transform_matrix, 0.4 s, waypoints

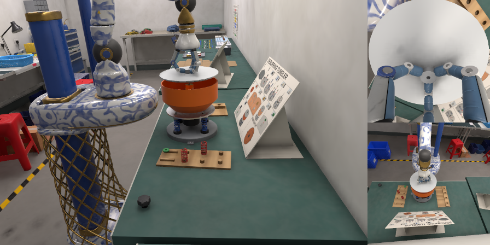R 376 -13 252, 0 0 -100, 99 16 0, 24, tips 0 -21 132, 17 9 132, -17 9 132. Base. Camera 449 -1065 506, -9 91 -40, 100 7 -6
matrix: -0.163 0.987 -0.001 0.376 0.987 0.163 -0.001 -0.013 -0.001 -0.001 -1.000 0.252; gripper: 0.024; thumb: 0.000 -0.021 0.132; index: 0.017 0.009 0.132; middle: -0.017 0.009 0.132
base: 0.000 0.000 0.000

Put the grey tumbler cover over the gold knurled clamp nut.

matrix: -0.155 0.988 0.004 0.376 0.988 0.155 0.004 -0.013 0.003 0.005 -1.000 0.242; gripper: 0.009; thumb: 0.000 -0.009 0.125; index: 0.000 0.001 0.120; middle: 0.000 0.000 0.120
